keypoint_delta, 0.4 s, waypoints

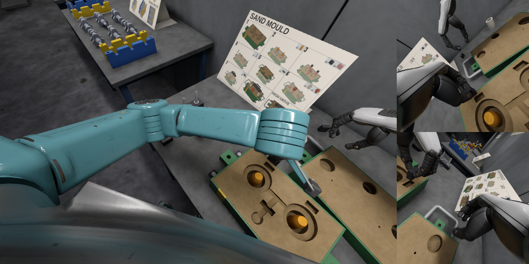R 401 375 223, 1 100 0, -46 0 89, 28, tips 15 26 124, 24 69 125, 6 69 125. L 216 395 181, 1 100 0, -79 1 -62, 9, tips 16 -34 124, 23 -57 125, 7 -57 125. Base. Camera 528, 0 84 55, 100 0 0

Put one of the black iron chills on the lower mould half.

R500500500t500500500i500500500m500499500 L501523493506501505492501494t502481493i498510496m499509496 B500500500
